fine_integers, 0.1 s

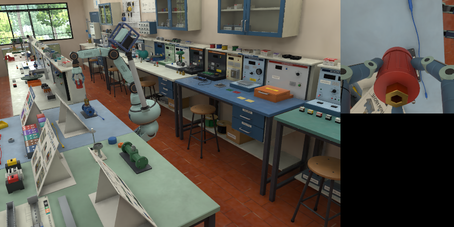R 463 81 1123, 0 1 -100, -91 42 0, 48, tips 0 -32 146, 28 15 146, -28 16 146. Base. Camera 17 2607 1723, -14 -92 -37, -98 17 -5
46339,8130,112294,-16904,26455,96,4810,0,-3217,14615,2769,1537,14615,-2802,1611,14601,0,0,0

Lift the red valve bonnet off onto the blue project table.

47910,4186,109794,-16205,26887,95,3343,0,-1395,13914,544,89,13606,-582,138,13502,0,-1,0
